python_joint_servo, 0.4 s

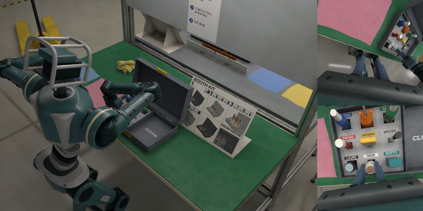R joints 94 3 -107 103 -106 76 106, 385 61 889, 26 0 -96, -2 -100 -1, 26. L joints 125 95 -123 119 -68 78 -148, 342 337 984, 7 -47 -88, 14 -87 47, 30. Torso joints 392. Base. Camera -535 -973 2094, 60 47 -65, 63 -78 1
right.servo_j([1.632, 0.047, -1.872, 1.802, -1.851, 1.322, 1.842])
right.gripper.move(0.026)
left.servo_j([2.188, 1.666, -2.149, 2.076, -1.186, 1.365, -2.587])
left.gripper.move(0.030)
torso.move(0.392)
base.move(0.000, 0.000, 0.000)

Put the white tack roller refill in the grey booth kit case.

right.servo_j([1.626, 0.051, -1.879, 1.804, -1.860, 1.317, 1.844])
right.gripper.move(0.023)
